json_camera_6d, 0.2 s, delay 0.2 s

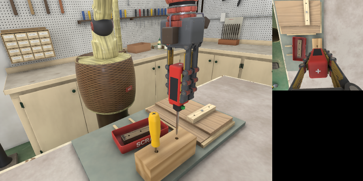R 115 0 429, 7 92 39, 58 28 -76, 41. Base. Camera 435, -7 -91 -41
{"arm": {"position": [0.115, 0.000, 0.429], "rotation": [0.808, -0.280, 0.518, 0.584, 0.277, -0.763], "gripper": 0.041}, "base": [0.000, 0.000, 0.000]}

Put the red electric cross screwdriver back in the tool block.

{"arm": {"position": [0.114, 0.007, 0.430], "rotation": [0.809, -0.276, 0.518, 0.583, 0.277, -0.764], "gripper": 0.032}, "base": [0.000, 0.000, 0.000]}
